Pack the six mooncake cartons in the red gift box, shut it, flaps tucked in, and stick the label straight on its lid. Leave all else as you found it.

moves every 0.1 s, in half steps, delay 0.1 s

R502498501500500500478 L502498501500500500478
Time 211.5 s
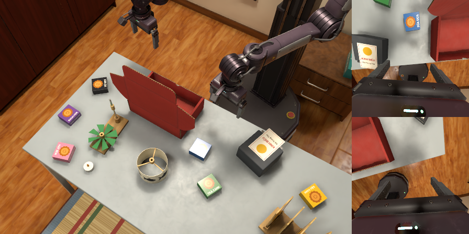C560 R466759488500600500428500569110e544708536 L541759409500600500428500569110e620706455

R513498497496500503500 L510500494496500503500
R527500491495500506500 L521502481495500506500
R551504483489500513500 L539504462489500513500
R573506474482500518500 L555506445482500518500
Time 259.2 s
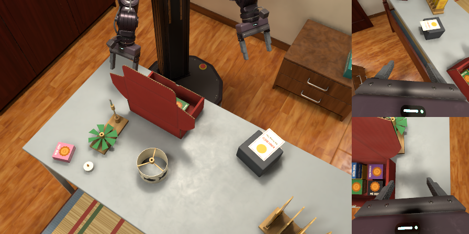C560 R442773459482591462411501545089e428700562 L575753462526577441409500459088e572722578

R416524480499494502500
R417528460499494502500e503538463
R420528449498492499500e484542447
R425522440498492499500
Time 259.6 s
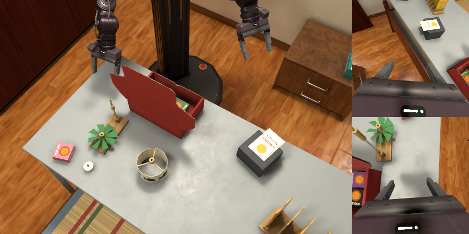C560 R423778455482590460409500541089e435703563 L575753462526577441409500459088e572722578

R438510428497492501500
R447502418497492501500
R455498412499494502500
R455496410499494502500
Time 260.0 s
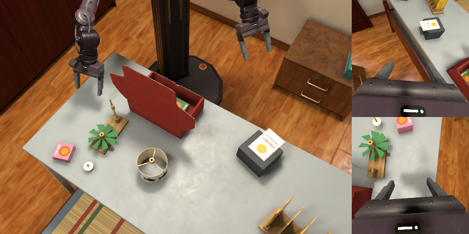C560 R408782439485589458406501535089e429712547 L574753461526577441409500459088e572722578

R455496410497492501500
R455496410497492501500
R455494410497494501500
R457494411497494501500
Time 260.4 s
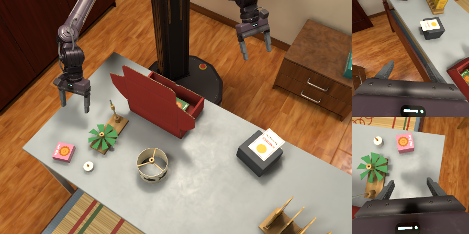C560 R398782419487589456405501530089e423717527 L574753461526577442409500459088e572722578

R464496412497492501500
R472498414496492503500
R484500434
R497500458499498502500
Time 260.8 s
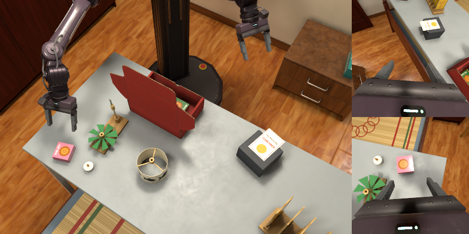C560 R389782396489588454403500524089e417714503 L574753461527577442409500459088e572722578

R503498481
R502496496
hold
hold
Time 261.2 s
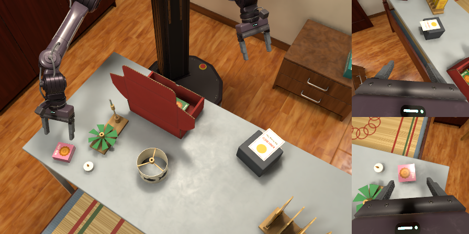C560 R389782392489588454403500524089e417713500 L574753461526577442409500459088e572722578

hold
hold
R504498502
R506496501
R504496502
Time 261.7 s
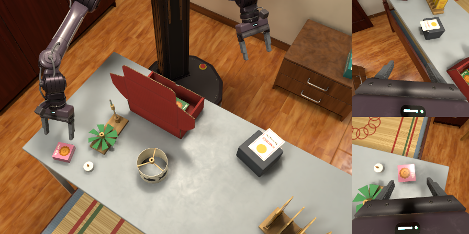C560 R389782392489588454403500524089e417713500 L574753461527577442409500459088e572722578

hold
hold
hold
R507504499
R514512494
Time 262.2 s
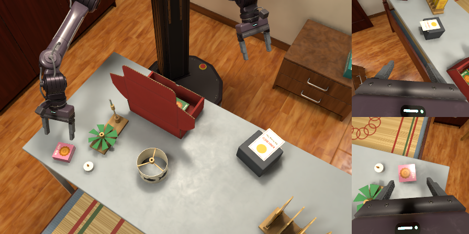C560 R389782392489588454403500524089e417713500 L574753461527577442409500459088e572722578

R514526485
R507540477
R498548472
R495548470
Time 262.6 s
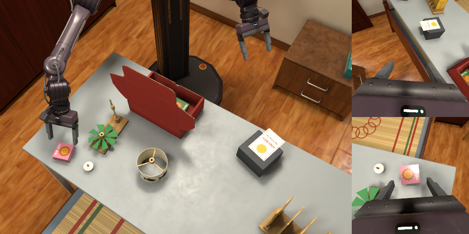C560 R392788388489588454403500523089e419713495 L574753462526577441409500459088e572722578

R495542475
R496532482
R498520490
R500510496
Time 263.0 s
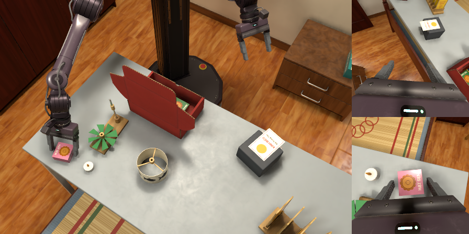C560 R390798382489588454403500523089e421710484 L574753461526577442409500459088e572722578

hold
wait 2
R501498503500500500468
hold
R501496503
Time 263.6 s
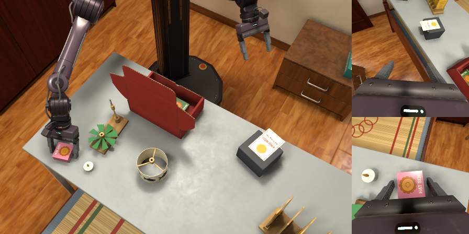C560 R390800381489588454403500523089e422709481 L574753461527577441409500459088e572722578

hold
hold
hold
R503494504
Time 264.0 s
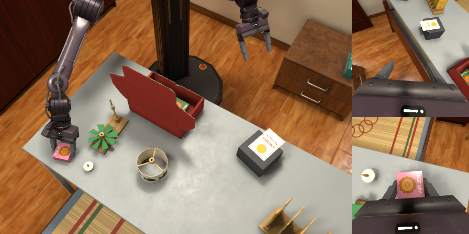C560 R390800381489588454403500523064e422709481 L574753461527577442409500459088e572722578

R502482505
R503464508500500500490
R503442517
R502426528498500499500
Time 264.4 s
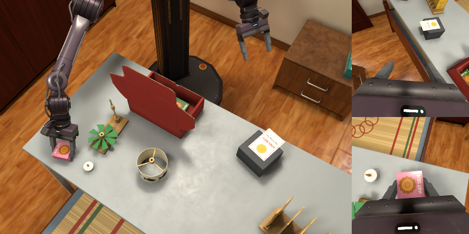C560 R390797381489588454403500524064e421710484 L574753461527577442409500459088e572722578

R500426549498502499500
R498432571500504500500
R500442585500506500500
R505450592501508498500
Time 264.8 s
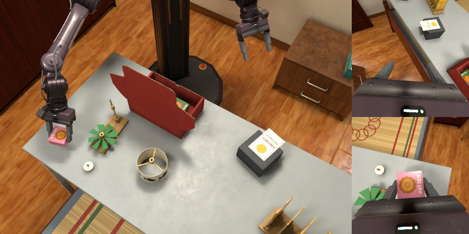C560 R390781392488588453403500525064e417713501 L574753461527577442409500459088e572722578

R524462595501508498500
R540472594500508500500
R549476594500508500500
R553478594500506500500
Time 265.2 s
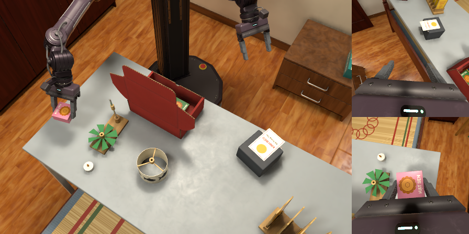C560 R395772412485588454405500531064e422717521 L574753461527577442409500459088e572722578

R557480596500506500500
R557480596500508500500e535480596
R556480593500508500500e533470595
R556482593501506498500e536460594
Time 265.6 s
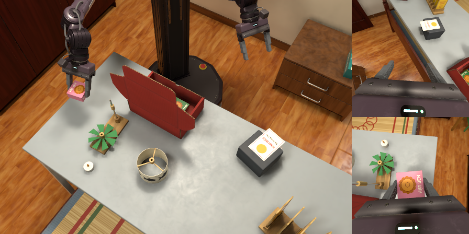C560 R407768432482588455407500536064e430715543 L574753461527577441409500459088e572722578

R559482588501506498500
R564482577500508500500
R571486549499508502500
R576488527498506499500
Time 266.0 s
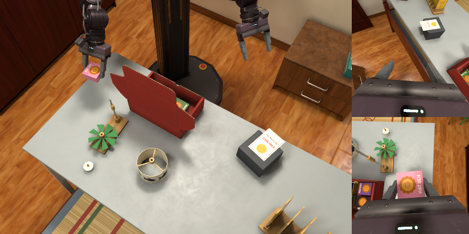C560 R420764451481588456409500541064e437704563 L574753462527577441409500459088e572722578

R574492513498504499500
R570496504500504500500e398482458
R566500502500506500500e383498417
R565502495500506500500e391514374
